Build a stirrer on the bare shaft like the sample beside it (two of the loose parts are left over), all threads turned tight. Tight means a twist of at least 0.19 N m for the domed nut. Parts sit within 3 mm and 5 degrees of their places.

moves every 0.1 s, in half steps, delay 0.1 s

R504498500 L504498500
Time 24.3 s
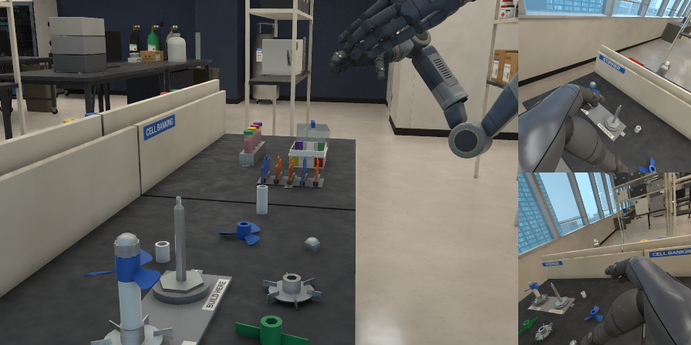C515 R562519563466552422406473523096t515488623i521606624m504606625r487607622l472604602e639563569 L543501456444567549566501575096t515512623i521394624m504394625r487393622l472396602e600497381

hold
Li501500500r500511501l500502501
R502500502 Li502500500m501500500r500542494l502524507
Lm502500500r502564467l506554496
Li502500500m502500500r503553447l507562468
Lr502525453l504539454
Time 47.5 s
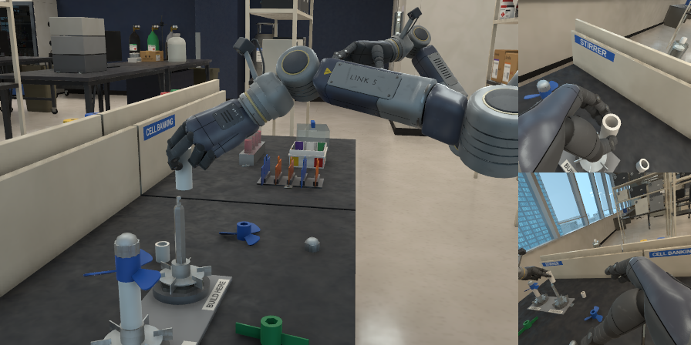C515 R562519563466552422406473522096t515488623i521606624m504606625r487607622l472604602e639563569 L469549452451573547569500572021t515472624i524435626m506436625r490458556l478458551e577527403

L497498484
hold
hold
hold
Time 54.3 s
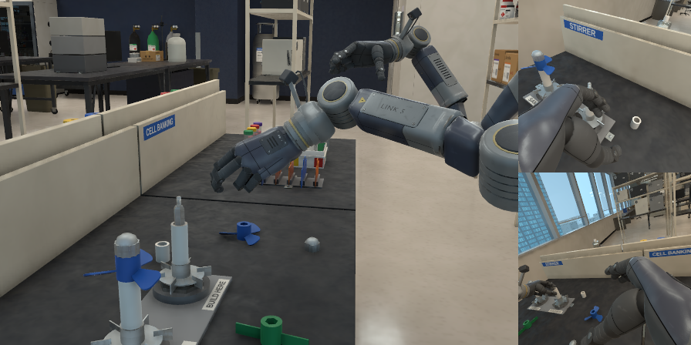C515 R562519564466552422406473523096t515488623i521606624m504606625r487607622l472604602e639563569 L491566475457576549576501565053t515487624i524419626m506419625r490460565l479461560e581540408

L515554591498508498500e473518558
L513556589498508498500e475518560
L511556587498508498500e478516563
L509556580498506498500e482514563
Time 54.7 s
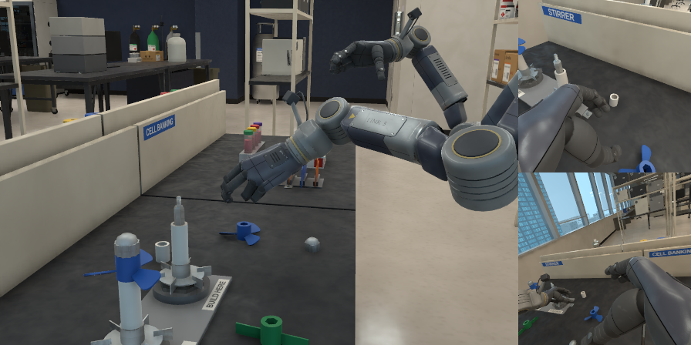C515 R562519564466552422406473523096t515488623i521606624m504606625r487607622l472604602e639563569 L493579495462578550580500560053t515487624i524419626m506419625r490460565l479461560e575544421

L506552570500504498500e483510559
L505546558500504500500
L503536546
L502526532
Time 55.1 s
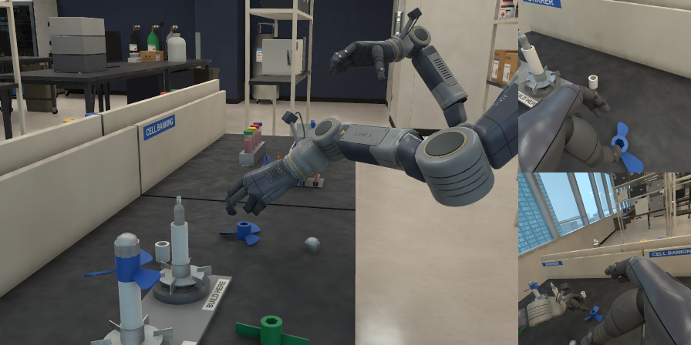C515 R562519564466552422406473523096t515488623i521606624m504606625r487607622l472604602e639563569 L494590510465579551582500557053t515487624i524419626m506419625r490460565l479461560e573547432

L503518518
L502510508
hold
hold
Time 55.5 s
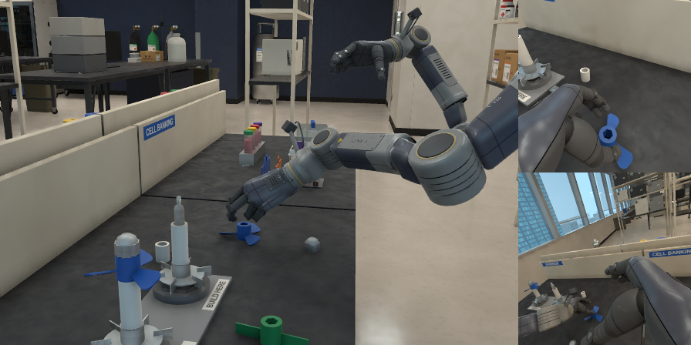C515 R562519564466552422406473523096t515488623i521606624m504606625r487607622l472604602e639563569 L494594514465579551582500557053t515487624i524419626m506419625r490460565l479461560e573548435

hold
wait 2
L500498496
hold
hold
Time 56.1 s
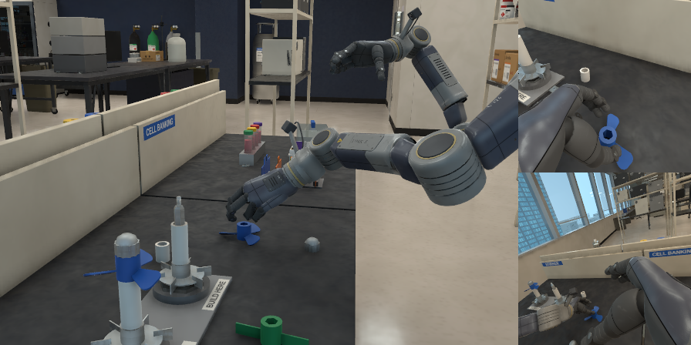C515 R562519564466552422406473523096t515488623i521606624m504606625r487607622l472604602e639563569 L494594514465579551582500557053t515487624i524419626m506419625r490460565l479461560e573548435

hold
L502508500t500491500i500508500m500508500
L502520500500500498500t500488500i500512500m500512500
L502528500t500488500i500512500m500511500e501502510
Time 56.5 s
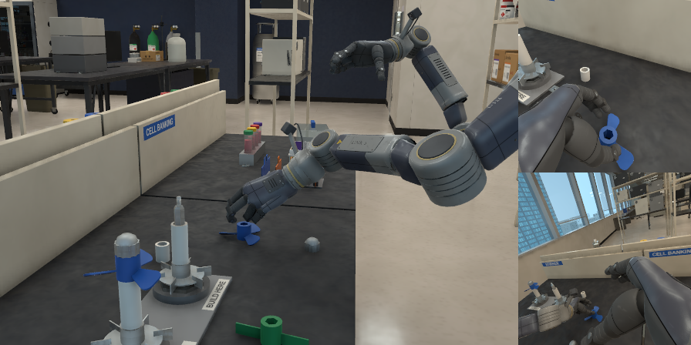C515 R562519564466552422406473523096t515488623i521606624m504606625r487607622l472604602e639563569 L494596514465579551582500557041t515481624i524425626m506426625r490460565l479461560e573548435

L502532500t500489500i500512500m500512500e503504510
L502528498t500492500i500506500m500504500e503506510
L502520498t500502500i500505500m500505500
Lt500497499i499502499m500501499
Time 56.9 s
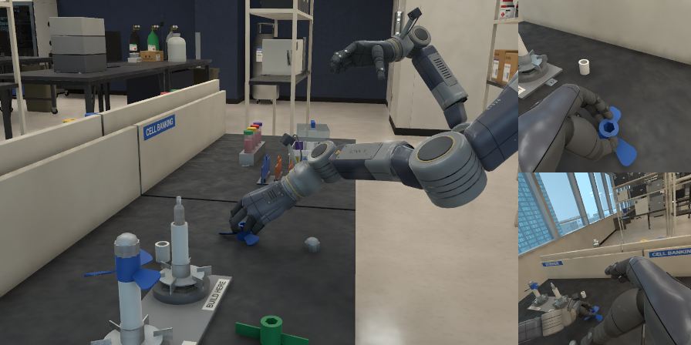C515 R562519564466552422407473523096t515488623i521606624m504606625r487607622l472604602e639563569 L494602514465579551582500557026t516475625i525434626m506433625r490460565l479461560e574549437

Lt500491497i498505498m500503498r500499498l500500498
Lt500487497m500502499r500500497l501500497
Lt500490498m500501500
Lt500490498i500505499m500503500r500500497l501499497
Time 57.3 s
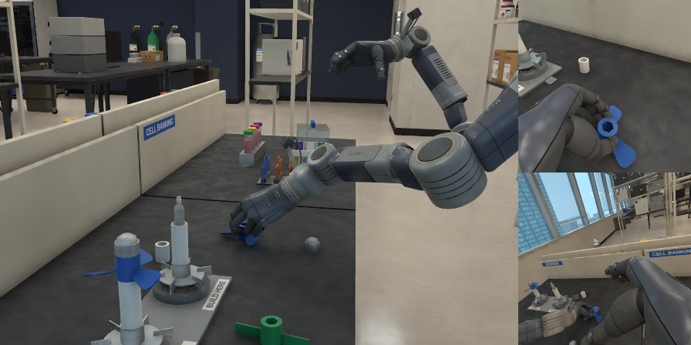C515 R562519564466552422406473523096t515488623i521606624m504606625r487607622l472604602e639563569 L494603514465579551582500557025t515474624i523434625m506434625r491460563l479461557e574550437

Lt500492498m500504499r500500497
L502500500l500500498
Lr499500497l500500498
L502494500l500500498
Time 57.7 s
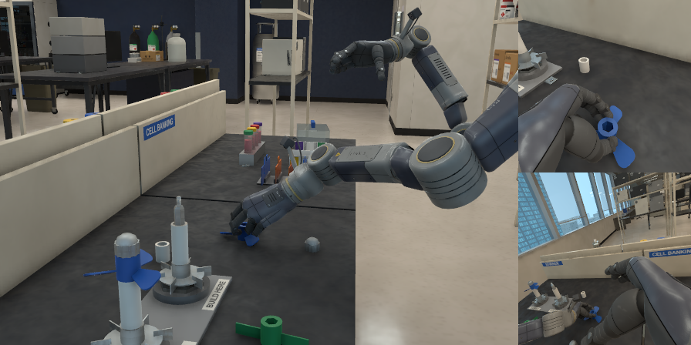C515 R562519564466552422406473523096t515488623i521606624m504606625r487607622l472604602e639563569 L494603514465579551582500557025t515474624i524435625m506434625r490460560l479460555e574550437

L502488498
L500480494t501491498r500499498l500499498
L498472492
L495462486
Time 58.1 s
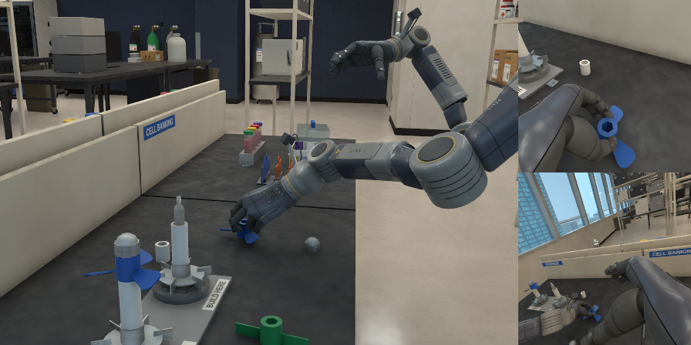C515 R562519564466552422406473523096t515488623i521606624m504606625r487607622l472604602e639563569 L494599513465579551582500557024t515474624i524435625m506434625r490459557l478459552e574549435

L495456478500498500500
L490452469500496500500r500499499l500499499e493482476
L486448459500492500500e492478472
L481444449500490500500t502489498i499505499m500505499e494478470
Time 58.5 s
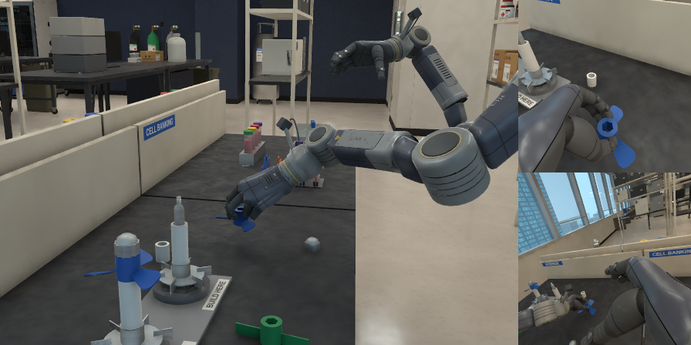C515 R562519564466552422406473523096t515488623i521606624m504606625r487607622l472604602e639563569 L491589506464579549580500560024t515474624i524435625m506434625r490458556l478458551e573545430

L478442439500490500500t502488497i499506498m500505498r500498499e496478468
L476440431500488500500t502487497m500506498e498478466
L474440425500486500500i498507498e498476468
L471442424500484500500e498474470
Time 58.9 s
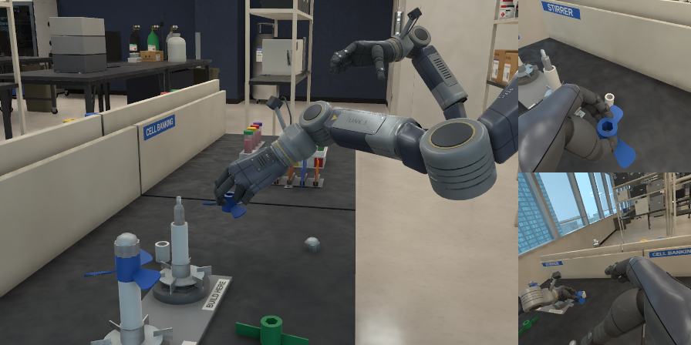C515 R562519564466552422406473523096t515488623i521606624m504606625r487607622l472604602e639563569 L484574489459579545573499568024t515473624i524435625m506434625r490457556l478458551e572540422

L471444422500484500500e498474472
L471446420500484500500e500476472
L469448418500484502500e498474474
L469452418500486502500e499474476
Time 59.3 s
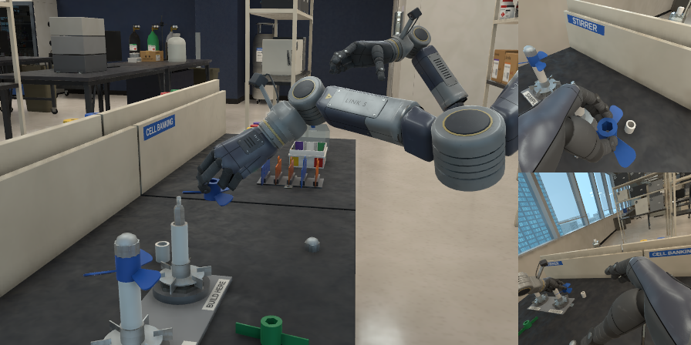C515 R562519564466552422406473523096t515488623i521606624m504606625r487607622l472604602e639563569 L478564473454579541565499576024t515473624i524435625m506434625r490457556l478458551e572535415

L471456420498488500500t501492498i500505499m500504499e501476480
L474462425498488500500e501478484
L478470435500490500500e499480486
L483478449
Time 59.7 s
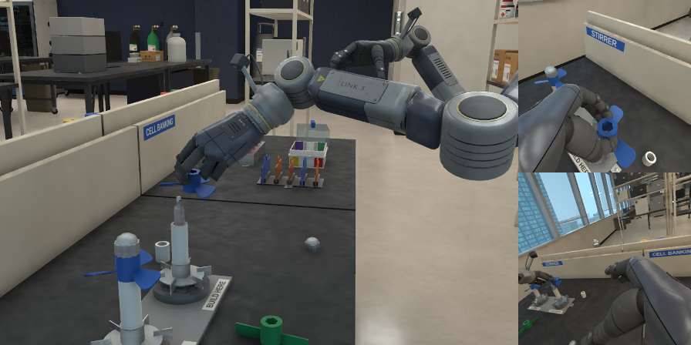C515 R562519564466552422406473523096t515488623i521606624m504606625r487607622l472604602e639563569 L471556456451579536559500581024t515474624i524435625m506434625r490457556l478458551e573530411

L486484459
L490492473
L497498484
L502500496
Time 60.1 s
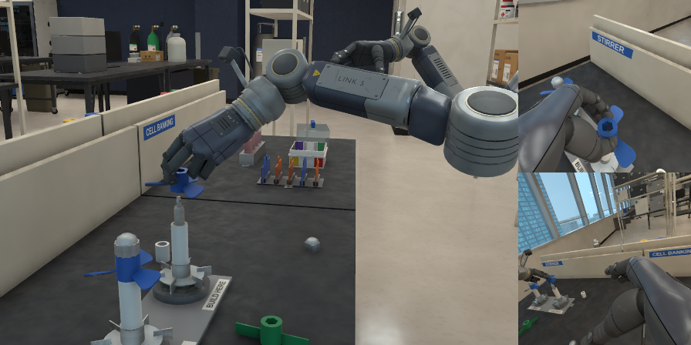C515 R562519564466552422406473523096t515488623i521606624m504606625r487607622l472604602e639563569 L468555449451579536558500581024t515474624i524435625m506434625r490457556l478458551e574529409

hold
L502498502
hold
L502498502498498500500
L502498504494490496500
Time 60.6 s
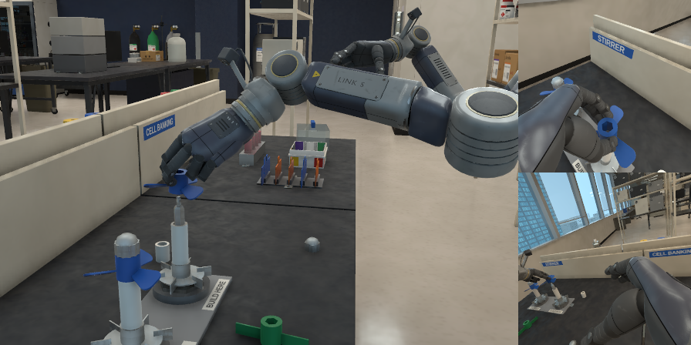C515 R562519564466552422406473523096t515488623i521606624m504606625r487607622l472604602e639563569 L468555449450579536558500581024t515474624i524435625m506434625r490457556l478458551e574529409

L500500508489482491500
L500504508490486493500
L502506504494492496500
L504510498
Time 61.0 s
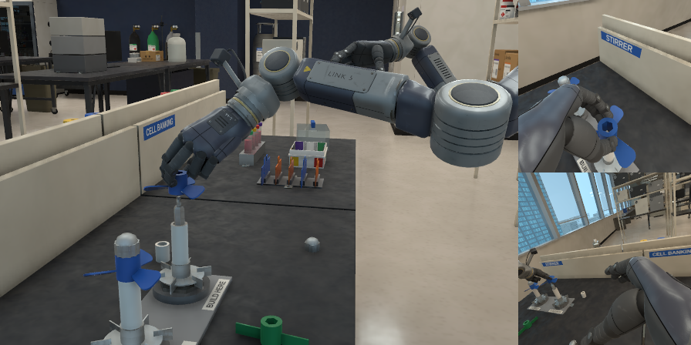C515 R562519564466552422406473523096t515488623i521606624m504606625r487607622l472604602e639563569 L468556450451584526550503586024t515474624i524435625m506434625r490457556l478458551e570527414

L504514500
L502516500
L502516502e498502504
L502516502e498500502
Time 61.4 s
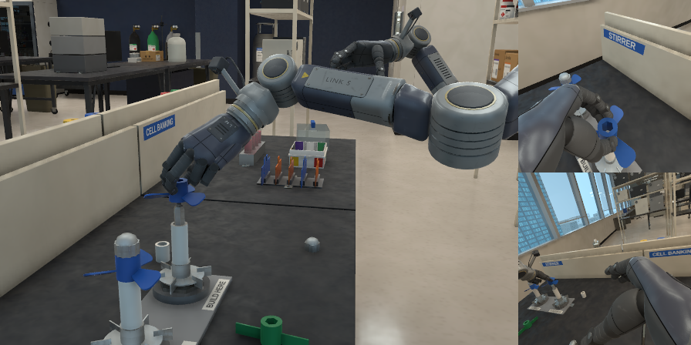C515 R562519563466552422406473522096t515488623i521606624m504606625r487607622l472604602e639563569 L468560449451584525549503587024t515474624i524435625m506434625r490457556l478458551e570528415

L502514500
L504518500
L504522500
L502524500
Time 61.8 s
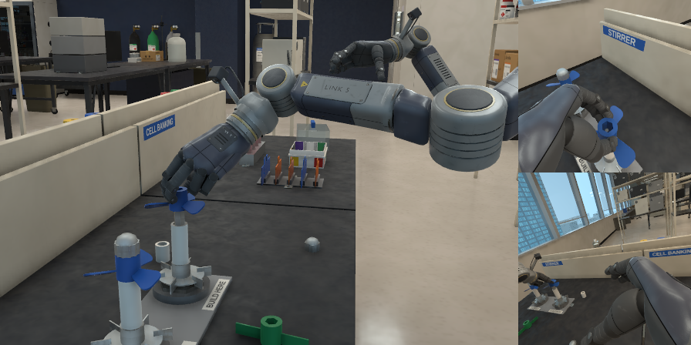C515 R562519564466552422406473523096t515488623i521606624m504606625r487607622l472604602e638563569 L468564450452584525549503587024t515474624i524435625m506434625r490457556l478458551e570530415

L502522502
L504518502
L502510502
hold
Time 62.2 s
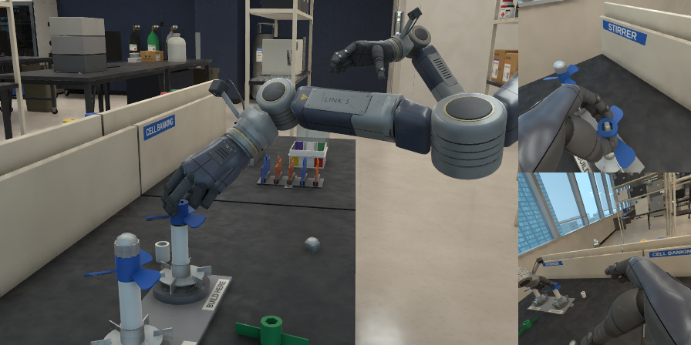C515 R562519564466552422406473523096t515488623i521606624m504606625r487607622l472604602e638563569 L468569450452584525549503587024t515474624i524435625m506434625r490457556l478458551e571532416

hold
Lt501493499i499503500m500503499
L502498500t500498500i500501500m500501500
Lt500501500i500499500m500499500
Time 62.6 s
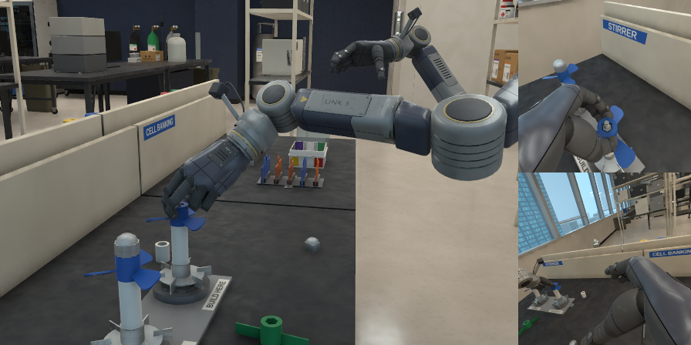C515 R562519564466552422406473522096t515488623i521606624m504606625r487607622l472604602e638563569 L468569450452584525549503587024t515474624i524435626m506434625r490457556l478458551e571532416

Lt500502500i500498500m500498500
Lt500503500i500496500m500496500
Lt500504500i500495500m500496500
Lt500509500i500489500m500490500r500502504l501502502
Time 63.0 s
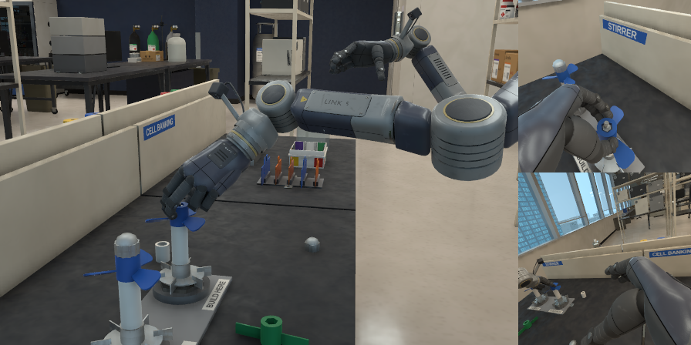C515 R562519564466552422406473523096t515488623i521606624m504606625r487607622l472604602e638563569 L468569450452584525549503587030t515477624i524432626m506431625r490457556l478458551e571532416

Lt500507500l500501503
Lr500502507l501502506
Lt500502500
Lr500500503l500501502
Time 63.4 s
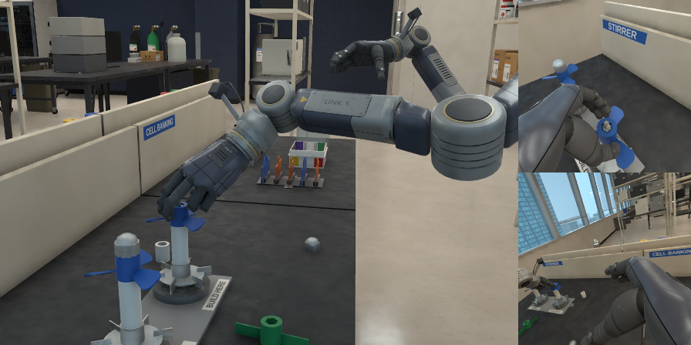C515 R562519564466552422406473523096t515488623i521606624m504606625r487607622l472604602e638563569 L468569450452584525549503587046t515484624i524422626m507422625r490459561l478460555e571532416

Lr500500502l500500502
Lr500500502
hold
Li499500500r500500502l500500502
Lr500501501
L504498502r500501501
L506494500
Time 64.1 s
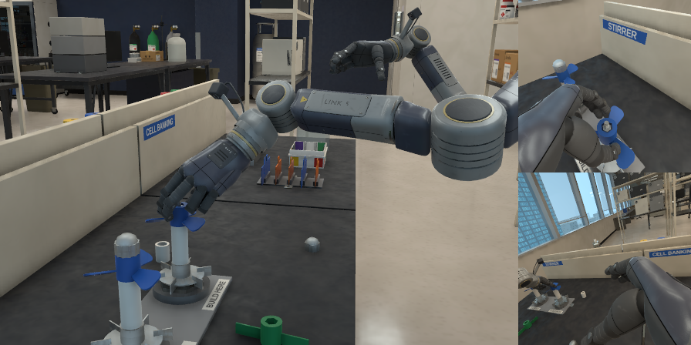C515 R562519564466552422406473523096t515488623i521606624m504606625r487607622l472604602e638563569 L468569450452584525549503587047t515485624i523422626m507422625r490460566l478461560e571532416

L510488499l501500500
L518478499
L528474500
L542474506498506498500e513494475
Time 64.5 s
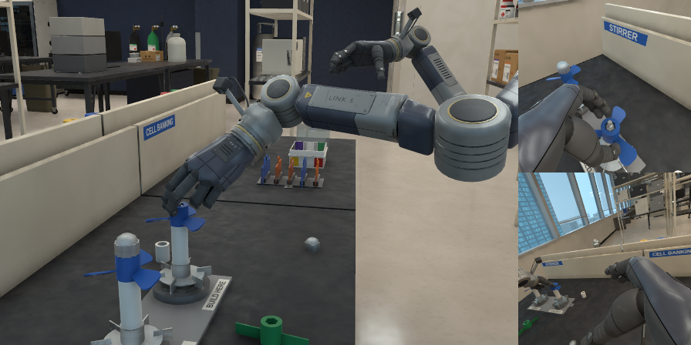C515 R562519564466552422406473522096t515488623i521606624m504606625r487607622l472604602e638563569 L471566449451584525549503587047t515485624i523422626m507422625r490460566l479461560e572532413

L557480513494512496500e518498471
L569488520490520495500e522502469
L576498530488526493500e524504469
L576506534485528491500e523506475
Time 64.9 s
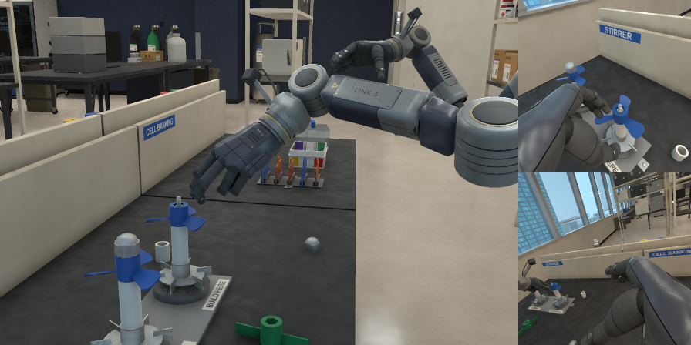C515 R562519564466552422406473522096t515488623i521606624m504606625r487607622l472604602e639563569 L486563454458587525561506579048t515485624i523422626m507422625r490460566l479461560e578532406

L572512536485530491500e519504479
L566516538485532491500e515502483
L562520538485532491500e509500489
L558522539485532491500e506498492
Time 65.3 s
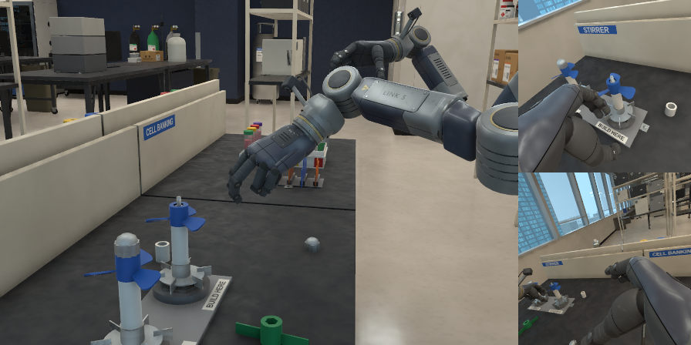C515 R562519564466552422406473522096t515488623i521606624m504606625r487607622l472604602e639563569 L501567462470592524579510561048t515485624i523422626m507422625r490460566l479461560e581533401

L554522539485532491500e502498496
L550524541485532491500e496496502
L549526543485530491500e492496506
L549528547485530491500e489496511
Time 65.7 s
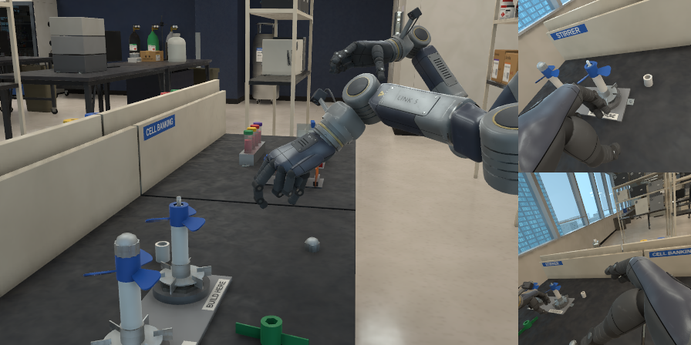C515 R562519564466552422406473522096t515488623i521606624m504606625r487607622l472604602e638563569 L512573471482597518591510539048t515485624i523422626m507422625r490460566l479461560e581532401

L547532549485532491500e485496515
L543534552485532491500e481498521
L541536554485530491500e478500529
L539542558485530491500e474502536
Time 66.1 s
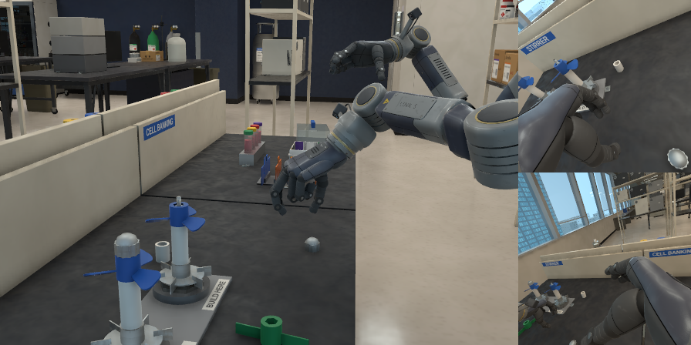C515 R562519564466552422406473523096t515488623i521606624m504606625r487607622l472604602e639563569 L522581482492599510599506515048t515485624i523422626m507422625r490460566l479461560e577532405

L536546562486530493500e472504542
L530544560488526493500e473506548
L523542555490522495500e477508547
L515540545494514496500
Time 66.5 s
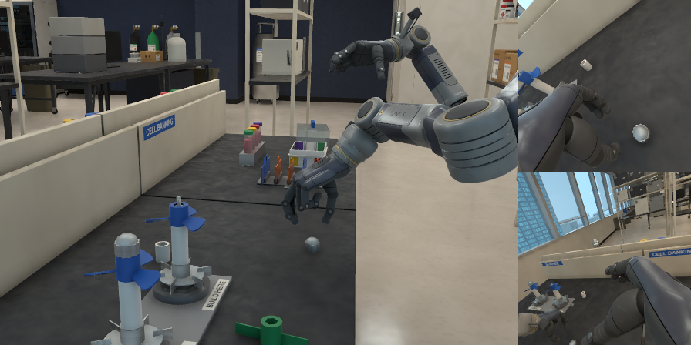C515 R562519564466552422406473523096t515488623i521606624m504606625r487607622l472604602e639563569 L529592495499600501600501494048t515485624i523422626m507422625r490460566l479461560e572533415

L508532534498506498500
L505522518
L502514508
L502506504
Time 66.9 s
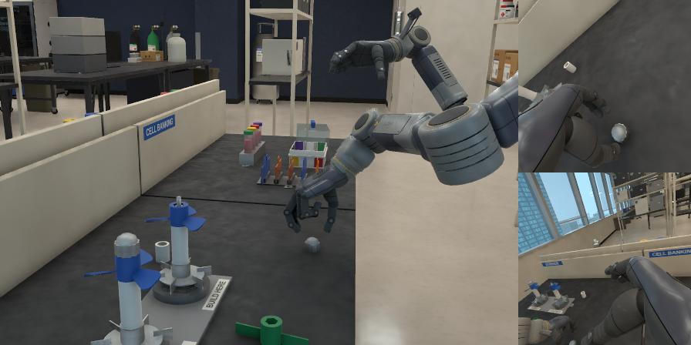C515 R562519564466552422406473523096t515488623i521606624m504606625r487607622l472604602e639563569 L530597500500600500600500492048t515485624i523422626m507422625r490460566l479461560e571536420

hold
hold
L502508498500512500500t500496500i500505500m500504500
L502520498500522500500t500488500i500513500m500512500
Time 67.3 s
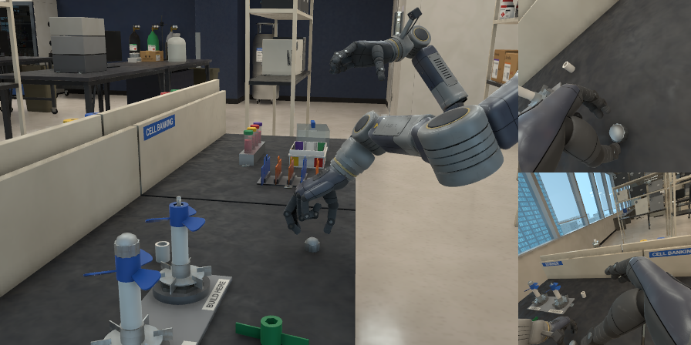C515 R562519564466552422406473523096t515488623i521606624m504606625r487607622l472604602e639563569 L530599500500600500599500488046t515484624i523423626m507422625r490460566l479461560e571536419

L504528498500522500500i500513500m500512500e505498486
L504532498500520500500t500489500i500507499m500507500e505500490
L502526498500514500500t500497500i500504499m500505500e506504494
L502518500t500501500e504506500
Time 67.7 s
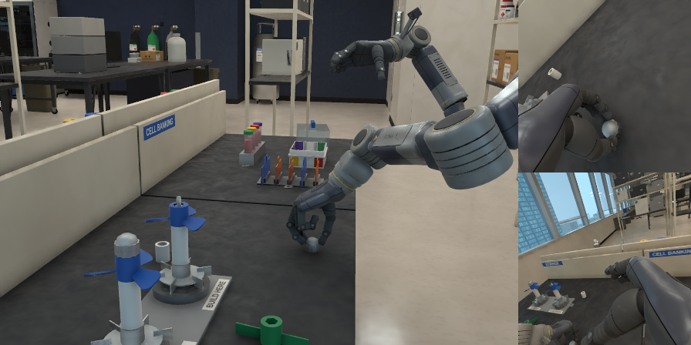C515 R562519564466552422406473523096t515488623i521606624m504606625r487607622l472604602e639563569 L530605500500600500596500473025t515474625i524434625m507433626r490460566l479461560e573536417

L502514498500502500500t500497499i500504499m500503499e502506502
Lt501490498i499505499m500504498r500500498l500500498e500502500
Lt501488497r500500497
L502498500t501487497i499505499m499505498l500500497
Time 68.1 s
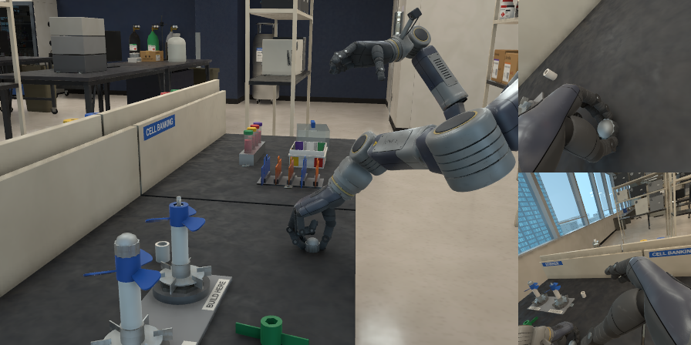C515 R562519564466552422406473523096t515488623i521606624m504606625r487607622l472604602e639563569 L530606500500600500596500472024t515474624i523436625m507434625r490460564l479461558e573537417

Lt501487497i499506499m499506498r500500497
Lt501488497r500500497l501500498
L502494500l501499498
L502488498r500500497l501499498
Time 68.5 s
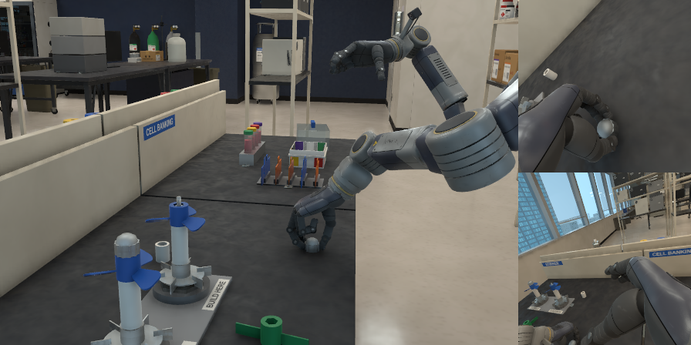C515 R562519564466552422406473523096t515488623i521606624m504606625r487607622l472604602e639563569 L530606500500600500596500472023t515473624i523436626m506434625r491460561l479460556e573537417

L502480494
L501472490r500500497l500500498
L501466484500496500500
L499462478500490500500r499499498l500500498
